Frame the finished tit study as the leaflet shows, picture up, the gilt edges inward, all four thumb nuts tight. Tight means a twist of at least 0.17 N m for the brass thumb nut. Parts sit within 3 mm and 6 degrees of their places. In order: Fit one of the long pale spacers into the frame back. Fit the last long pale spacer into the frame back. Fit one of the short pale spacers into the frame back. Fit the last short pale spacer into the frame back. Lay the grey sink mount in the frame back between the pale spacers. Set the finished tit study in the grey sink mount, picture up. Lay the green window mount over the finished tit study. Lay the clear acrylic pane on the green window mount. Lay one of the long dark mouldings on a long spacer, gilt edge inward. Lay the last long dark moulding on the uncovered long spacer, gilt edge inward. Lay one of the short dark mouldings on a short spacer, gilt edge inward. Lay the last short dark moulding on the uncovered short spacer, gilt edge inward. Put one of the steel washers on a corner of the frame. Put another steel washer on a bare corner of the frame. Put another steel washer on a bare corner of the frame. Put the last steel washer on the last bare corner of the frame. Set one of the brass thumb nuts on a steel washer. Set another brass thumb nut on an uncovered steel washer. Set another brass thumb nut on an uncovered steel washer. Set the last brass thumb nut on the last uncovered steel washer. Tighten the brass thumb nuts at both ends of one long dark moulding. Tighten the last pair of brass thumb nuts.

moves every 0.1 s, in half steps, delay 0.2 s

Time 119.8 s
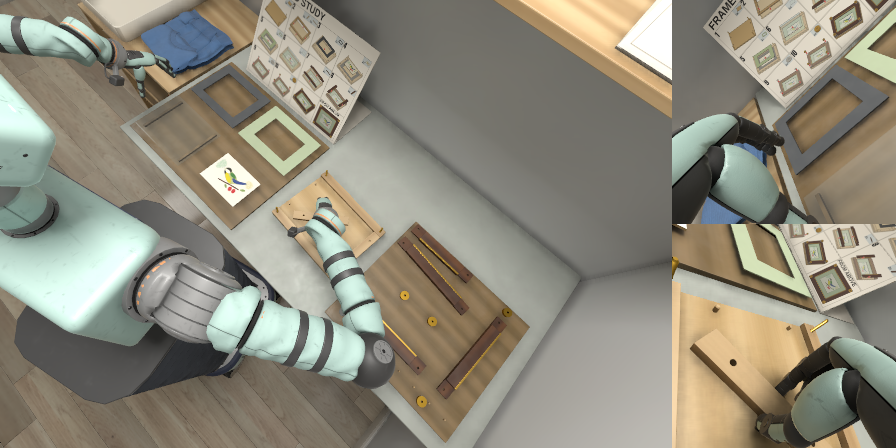C569 R508712331500600500508500600010t513523604i513555605m505537561e528651239 L393678411500600500437500422081t513510603i518411604m503411605e306621378

hold
Rm500500497
R499496499
R500488497
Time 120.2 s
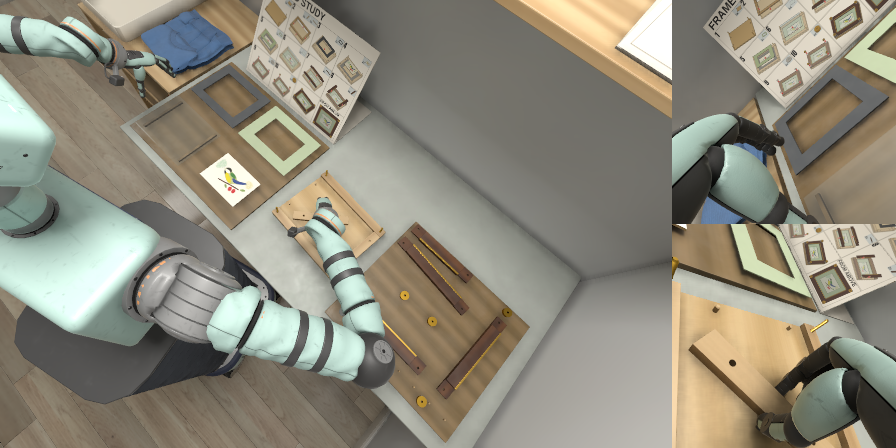C569 R508712331500600500508500600010t513523604i513555605m505537558e528651239 L393678411500600500437500422081t513510603i518411604m503411605e306621378

R499478499m500500498
R496474504500494500500
R493478510500488500500
R485486516500478500500m500500498
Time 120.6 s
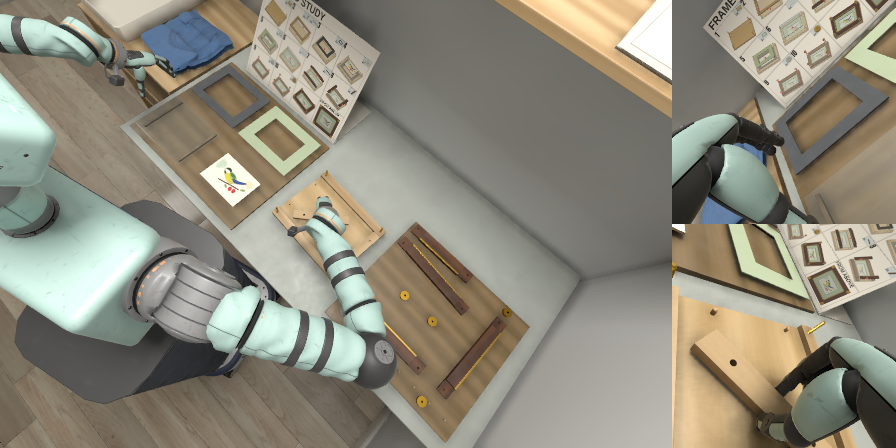C569 R508709331501600500508500600010t513523605i513555605m505537556e529648240 L393678411500600500437500422081t513510603i518411604m503411605e306621378

R481492523501468499500
R478496526503464500500
R478498529500464500500
R476496527500464500500m500501499
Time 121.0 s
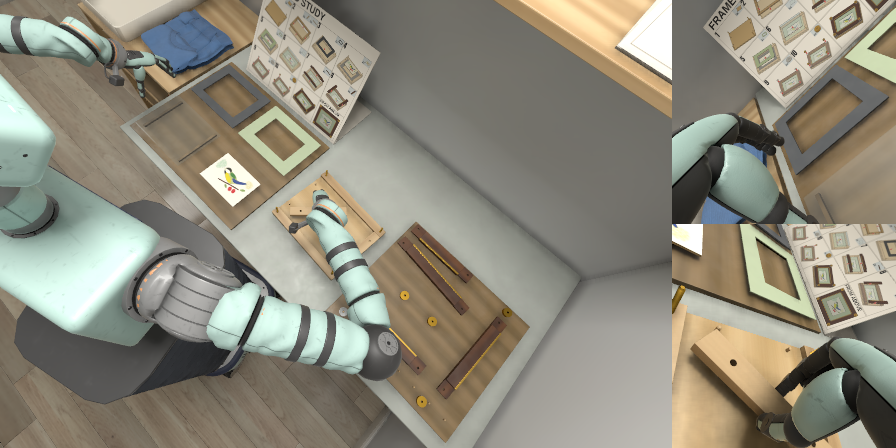C569 R504707337501600501485499599010t513523605i513555605m506537553e531647245 L393678411500600500437500422081t513510603i518411604m503411605e306621378

R478496526500464500500
R478496526500466500500
R478496526500466500500
R478496526501464501500
